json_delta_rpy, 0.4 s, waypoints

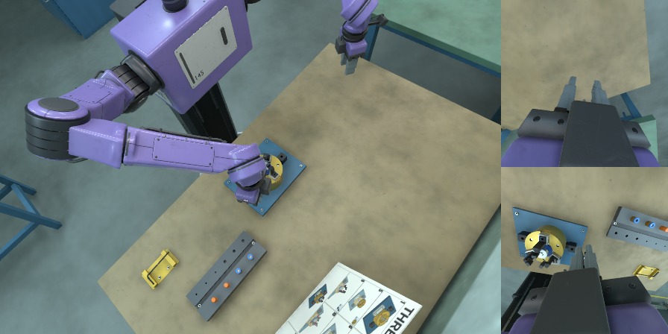R 471 -214 154, 0 -1 -100, 43 -90 1, 7. L 401 309 133, 0 1 -100, -80 60 1, 32. Base. Camera 715 -342 898, -38 22 -90, 74 66 -15

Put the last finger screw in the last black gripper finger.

{"right": {"position": {"x": -3.1, "y": 88.6, "z": -0.4}, "rotation": {"roll": 0.4, "pitch": -0.1, "yaw": -23.0}, "grip": 0.00}, "left": {"position": {"x": -0.1, "y": 0.0, "z": 0.0}, "rotation": {"roll": -0.1, "pitch": 0.0, "yaw": 0.0}}, "base": {"forward": -0.1, "left": 0.0, "turn_left": 0.0}}
